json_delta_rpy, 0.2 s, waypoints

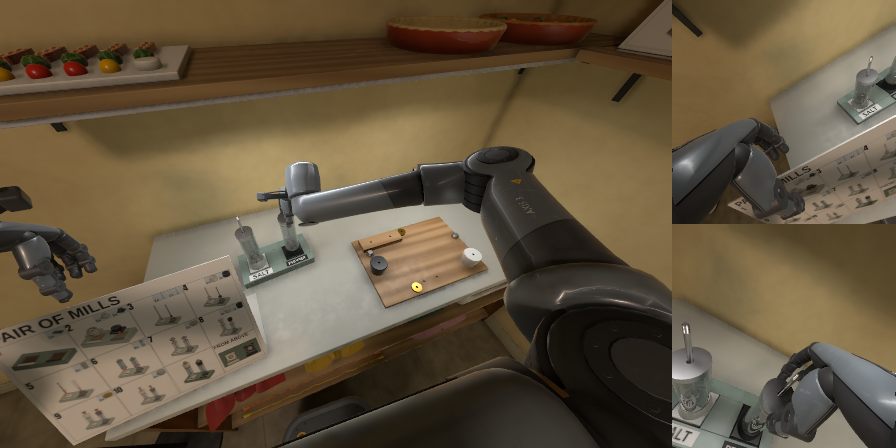R 632 -12 197, -2 17 -98, 100 2 -2, 27, tips 16 16 123, 26 74 125, 6 45 63, -14 43 56. L 434 356 337, -34 -9 -94, -90 -26 35, 59, tips 17 -9 124, 27 -85 125, 6 -85 125, -16 -85 121. Base. Head -16 47. Camera 127 -22 679, 66 -19 -73, -28 -96 0

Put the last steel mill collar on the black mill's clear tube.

{"right": {"position": {"x": -0.1, "y": -0.8, "z": -3.2}, "grip": 0.12, "thumb": {"thumb_x": 1.8, "thumb_y": 10.9, "thumb_z": -1.4}, "index": {"index_x": -1.0, "index_y": -10.6, "index_z": -2.0}, "middle": {"middle_x": 0.0, "middle_y": 0.0, "middle_z": -0.1}, "ring": {"ring_x": 0.1, "ring_y": 0.0, "ring_z": -0.1}}, "left": {"position": {"x": -0.1, "y": -0.1, "z": 0.0}, "thumb": {"thumb_x": 0.1, "thumb_y": 0.2, "thumb_z": 0.0}, "index": {"index_x": 0.1, "index_y": -0.2, "index_z": 0.0}, "middle": {"middle_x": 0.0, "middle_y": -0.2, "middle_z": 0.0}, "ring": {"ring_x": -0.1, "ring_y": -0.2, "ring_z": 0.0}}, "base": {"forward": 0.1, "left": 0.0, "turn_left": 0.0}}
